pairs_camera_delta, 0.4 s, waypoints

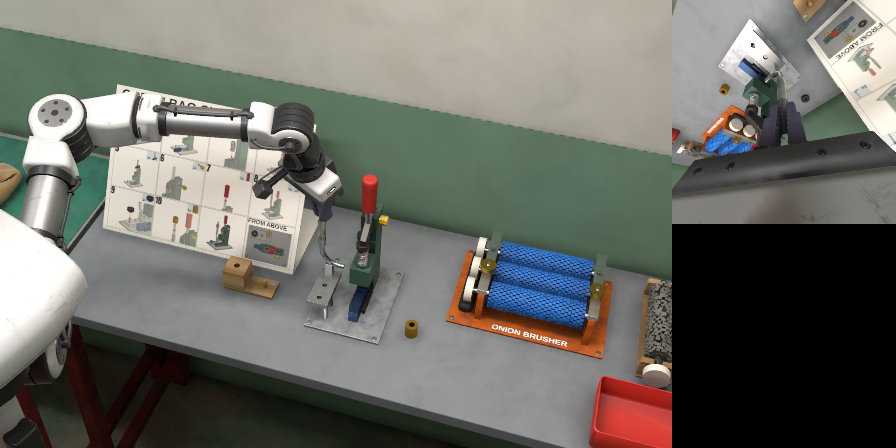R -24 -23 1593, 20 57 79, -67 -51 54, 10. Base. Camera 1291, 1 -73 -69

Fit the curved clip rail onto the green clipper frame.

position x=+6 y=+3 z=+1 rotation rx=-0.1 ry=+0.1 rz=+0.0 grip=-9
